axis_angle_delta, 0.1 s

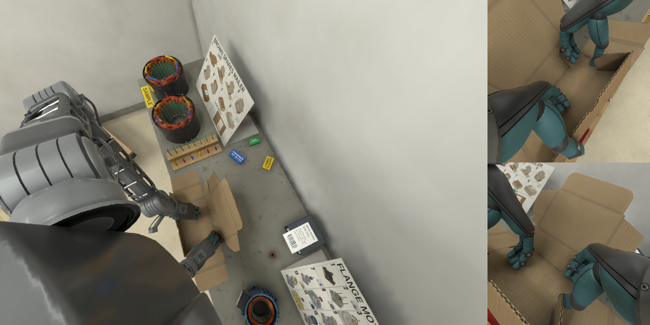R 74 140 33, 15 25 -96, 98 4 17, 32, tips 15 23 124, 22 70 125, 4 69 125, -12 71 122. L 44 279 31, -28 19 -94, -77 54 34, 72, tips 15 -4 124, 21 -92 125, 4 -90 125, -12 -86 122. Base. Head 55 69. Camera 193 46 930, 21 30 -93, 82 -57 0

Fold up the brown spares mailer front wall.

right position: -1.4 -0.5 1.7; rotation: -0.24 0.92 0.32 7.9; gripper: 3.2; thumb: 0.0 -0.1 0.0; index: 0.0 0.1 0.1; middle: 0.0 0.1 0.0; ring: 0.0 0.0 0.0
left position: -0.5 0.4 -0.7; rotation: 0.73 0.68 -0.04 2.0; gripper: 7.1; thumb: 0.0 -0.1 0.0; index: 0.0 0.0 0.1; middle: 0.0 0.0 0.0; ring: 0.0 0.0 0.0
base: 0.0 0.0 0.0
